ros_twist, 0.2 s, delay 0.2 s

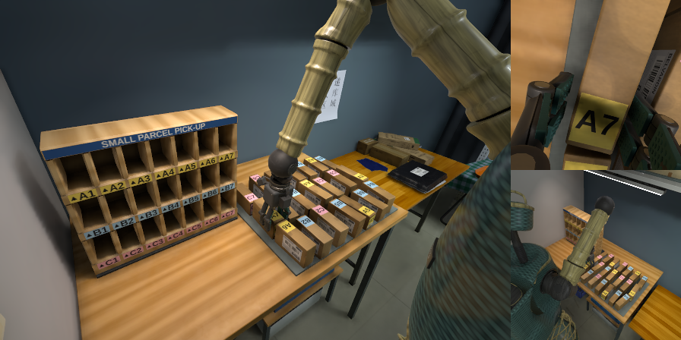R 598 -127 70, 6 -2 -100, -36 -93 0, 59. Base. Camera 272 433 649, 51 -69 -51, -79 -61 4

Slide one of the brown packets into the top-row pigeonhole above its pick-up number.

twist: {linear: {x: 0.001, y: -0.001, z: -0.003}, angular: {x: 0.00, y: 0.00, z: 0.00}}
gripper: {position: 0.041}
cmd_vel: {linear: {x: 0.000, y: 0.000}, angular: {z: 0.00}}
